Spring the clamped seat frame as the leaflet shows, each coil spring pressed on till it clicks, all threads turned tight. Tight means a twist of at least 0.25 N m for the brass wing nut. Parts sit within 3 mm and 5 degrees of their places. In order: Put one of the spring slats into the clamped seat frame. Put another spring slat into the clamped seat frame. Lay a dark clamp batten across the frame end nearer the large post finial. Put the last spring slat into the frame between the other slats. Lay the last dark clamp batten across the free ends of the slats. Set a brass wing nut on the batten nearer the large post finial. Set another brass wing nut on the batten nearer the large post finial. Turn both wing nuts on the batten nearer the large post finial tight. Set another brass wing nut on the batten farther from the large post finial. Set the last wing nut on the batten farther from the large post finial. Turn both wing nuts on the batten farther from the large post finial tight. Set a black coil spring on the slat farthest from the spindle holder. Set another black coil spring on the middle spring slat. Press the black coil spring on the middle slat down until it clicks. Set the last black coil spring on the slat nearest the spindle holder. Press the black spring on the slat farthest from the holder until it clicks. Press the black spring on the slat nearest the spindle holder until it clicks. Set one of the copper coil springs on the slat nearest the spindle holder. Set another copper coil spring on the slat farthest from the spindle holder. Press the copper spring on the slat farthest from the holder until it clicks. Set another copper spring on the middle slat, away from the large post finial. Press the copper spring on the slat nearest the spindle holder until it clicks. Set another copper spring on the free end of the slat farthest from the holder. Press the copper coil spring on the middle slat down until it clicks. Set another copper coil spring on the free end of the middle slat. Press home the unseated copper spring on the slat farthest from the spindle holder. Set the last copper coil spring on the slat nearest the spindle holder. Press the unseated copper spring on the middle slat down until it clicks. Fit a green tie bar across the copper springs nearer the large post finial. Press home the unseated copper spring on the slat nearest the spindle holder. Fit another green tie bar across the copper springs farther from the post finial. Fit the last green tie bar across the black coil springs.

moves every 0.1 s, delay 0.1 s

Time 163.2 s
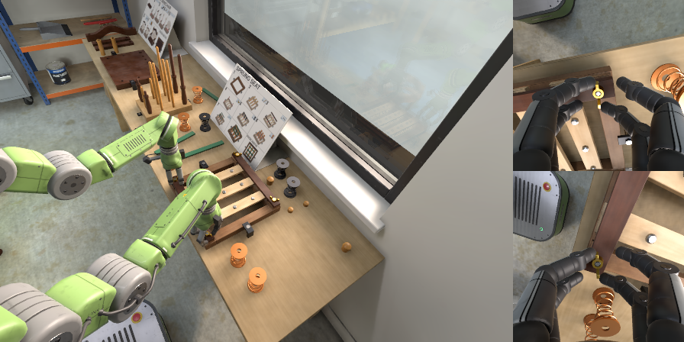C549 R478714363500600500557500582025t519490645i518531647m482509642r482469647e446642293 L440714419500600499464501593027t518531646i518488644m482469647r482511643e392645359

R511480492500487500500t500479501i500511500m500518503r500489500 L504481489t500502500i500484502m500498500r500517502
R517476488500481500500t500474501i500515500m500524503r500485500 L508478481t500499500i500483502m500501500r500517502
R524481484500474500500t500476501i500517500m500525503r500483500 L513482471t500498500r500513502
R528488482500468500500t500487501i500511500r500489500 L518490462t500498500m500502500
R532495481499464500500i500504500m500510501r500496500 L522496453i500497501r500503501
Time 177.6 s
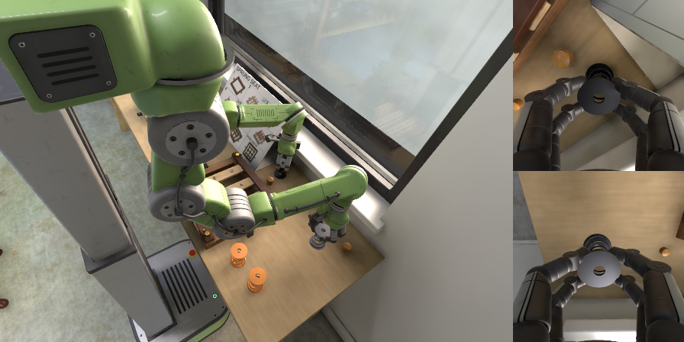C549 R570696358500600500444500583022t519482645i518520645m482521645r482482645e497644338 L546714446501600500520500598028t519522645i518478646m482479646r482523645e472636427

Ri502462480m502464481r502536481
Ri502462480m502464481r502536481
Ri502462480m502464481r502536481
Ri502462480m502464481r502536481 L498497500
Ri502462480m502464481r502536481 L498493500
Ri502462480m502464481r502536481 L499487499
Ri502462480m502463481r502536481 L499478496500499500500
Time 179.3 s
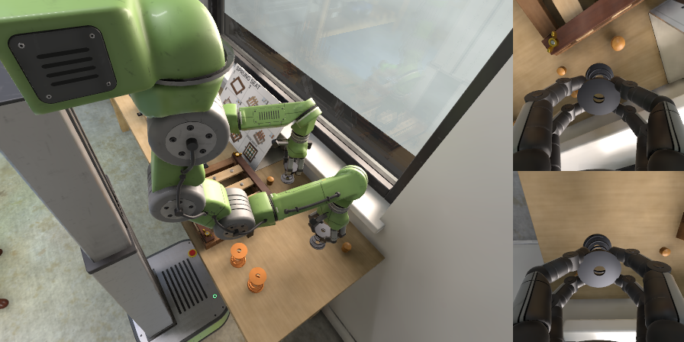C549 R570696358500600500444500583022t519482645i518520645m482521645r482482645e497644338 L550694423500600500494500600028t519522645i518478646m482479646r482523645e472635418

Ri502462480m502464480r502536481
Ri502462480m502464480r502536481
Ri502462480m502464480r502536481
Ri502462480m502464481r502536481 B498502500
Ri502462480m502464480r502536481 B492507500
Ri502462480m502463480r502536481 B483515500
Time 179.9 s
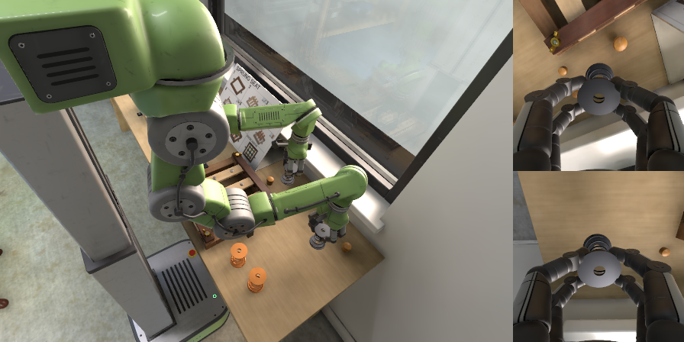C549 R570697358499600500444500583022t519482645i518520645m482521645r482482645e495644338 L549695423500600500494500600028t519522645i518478646m482479646r482523645e470635418

Ri502462480m502463480r502536481 B473524500
Ri502462480m502464480r502536481 B464532500
Ri502462480m502464480r502536481 B457539499
Ri502462480m502463480r502536481 B453543499
Ri502462480m502463480r502536481 B450545499
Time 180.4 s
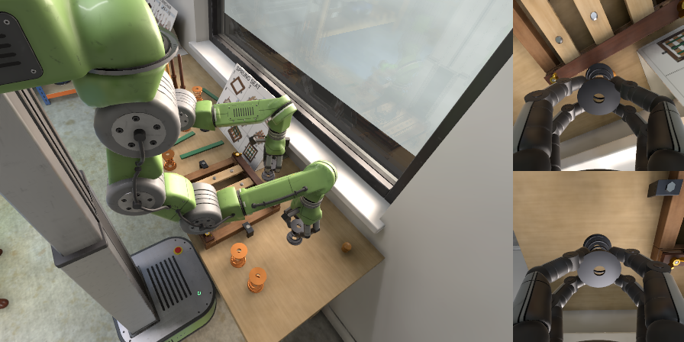C549 R547696362500600500444500583022t519482645i518520645m482521645r482482645e476644340 L527694426500600500494500600028t519522645i518478646m482479646r482523645e452635421

Ri502462480m502463480r502536481 B450545500
Ri502462480m502463480r502536481 B452543500
Ri502462480m502463480r502536481 B456539500
Ri502462480m502463480r502536481 B462534500
Ri502462480m502463480r502536481 Lt499475489i501538480m501537481r501463482 B470527500
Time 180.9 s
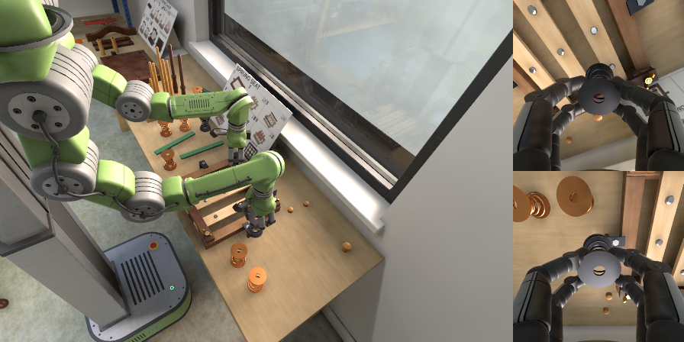C549 R515696367500600500444500583022t519482645i518520645m482521645r482482645e444644346 L494694431501600500494500600028t519522645i518478646m482479646r482523645e420635426

Ri502462480m502463480r502536481 Li501538480m501537481r501463482 B479519500
Ri502462480m502463480r502536481 Li501538480m501537481r501463482 B489510500
Ri502462479m502463480r502536480 Li501538480m501537481r501463482
Ri502462479m502463480r502536480 Li501538480m501537481r501463482
Ri502462480m502463480r502536481 Li501538481m501537481r501463483
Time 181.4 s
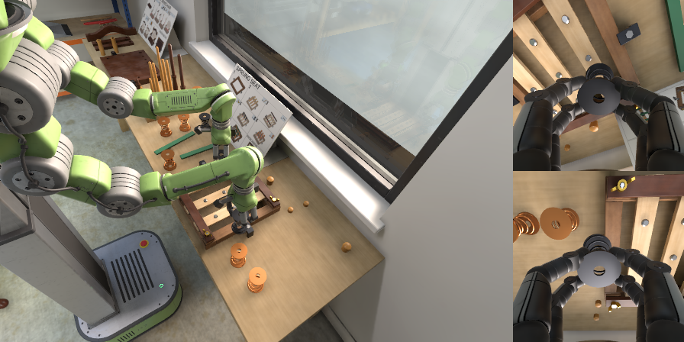C549 R505696369500600500444500583022t519482645i518520645m482521645r482482645e432644348 L484694433501600500494500600028t519522645i518478646m482479646r482523645e407635428

Ri502462480m502463480r502536481 Li501538481m501537481r501463483
Ri502462480m502463480r502536481 Li501538481m501537481r501463483
Ri502462479m502463480r502536480 Li501538480m501537481r501463482
Ri502462479m502463480r502536480 Li501538480m502537481r502463482
Ri503462480m503463480r503536481 Li502538480m502537480r502463482
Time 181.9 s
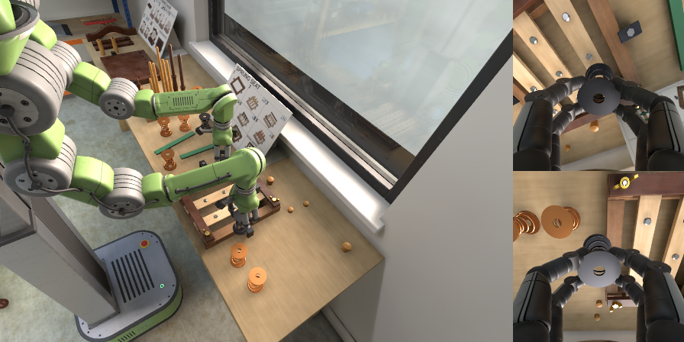C549 R505696368500600500444500583022t519482645i518520645m482521645r482482645e431644348 L484694432501600500494500600028t519522645i518478646m482479646r482523645e407635428

Ri503462480m503463480r503536481 Li502538481m502537481r502463483
Ri503462480m503463480r503536481 Li502538480m502537481r502463482
Ri503462479m503463480r503536480 L499499499i502538480m502537481r502463482
Ri503462479m503463480r503536480 L499498494i502538480m502537480r502463482
Ri503462480m503463480r503536481 L500498487i502538481m502537481r502463483
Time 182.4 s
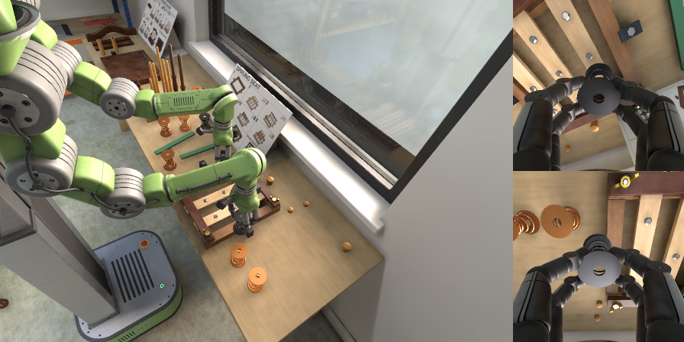C549 R506697368500600500444500583022t519482645i518520645m482521645r482482645e432644348 L485694432500600500494500600028t519522645i518478646m482479646r482523645e407635428

Ri503462480m503463480r503536481 L503499475i502538480m502537481r502463482
Ri503462480m503463480r503536481 L506501465i502538480m502537481r502463482
Ri503462480m503463480r503536481 L507506459i502538480m502537480r502463482
Ri503462480m503463480r503536481 L506511461500499500500i502538481m502537481r502463483
Ri503462480m503463480r503536481 L504513471i502538481m502537481r502463483
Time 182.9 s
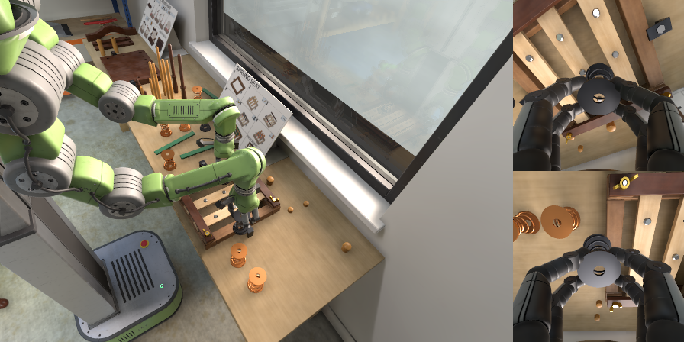C549 R505697368500600500444500583022t519482645i518520645m482521645r482482645e432644348 L488697415500600500494500600028t519522645i518478646m482479646r482523645e410634421

Ri503462480m503463480r503536481 L502511483i502538480m502537481r502463482
Ri503462480m503463480r503536481 L500506493i502538481m502537481r502463482
Ri503462480m503463480r503536481 Li502538480m502537480r502463482
Ri503462480m503463480r503536481 Li502538480m502537480r502463482
Ri503462480m503463480r503536481 Li502538481m502537481r502463483
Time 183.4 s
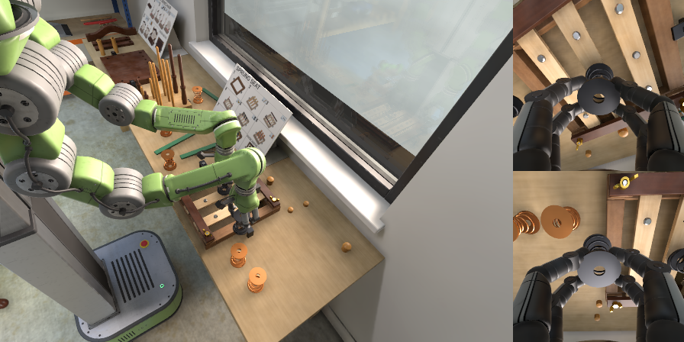C549 R505696368500600500444500583022t519482645i518520645m482521645r482482645e432644348 L488700410500600500494500600028t519522645i518478646m482479646r482523645e411633419

Ri503462480m503463480r503536481 L499500500i502538481m502537481r502463483
Ri503462480m503463480r503536481 L498502500i502538480m502537480r502463482
Ri503462479m503463479r503536480 L498503500i502538480m502537480r502463482
Ri503462479m503463479r503536480 L498504500i502538480m502537480r502463482
Ri503462480m503463480r503536481 L499504500i502538481m502537481r502463483
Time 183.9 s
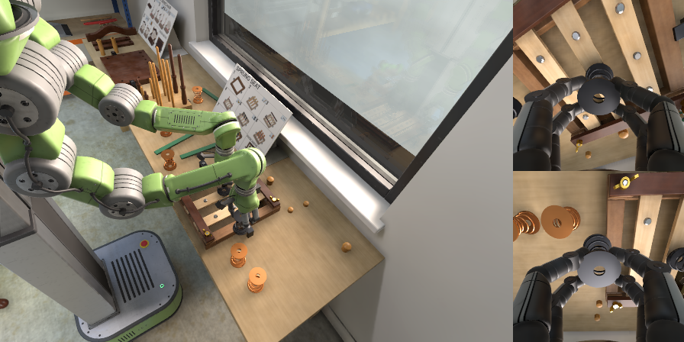C549 R505696368500600500444500583022t519482645i518520645m482521645r482482645e432644348 L488702410500600500493500600028t519522645i518478646m482479646r482523645e411634419

Ri503462480m503463480r503536481 L498504500i502538481m502537481r502463483
Ri503462480m503463480r503536481 L499503500i502538480m502537480r502463482
Ri503462480m503463480r503536481 Li502538481m502537481r502463482
Ri503462480m503463480r503536481 Lt499475488i502538481m502537481r502463482
Ri503462480m503463480r503536481 Li502538481m502537481r502463482
Ri503462480m503463480r503536481 Li502538480m502537480r502463482
Ri503462480m503463480r503536481 Li502538481m502537481r502463483
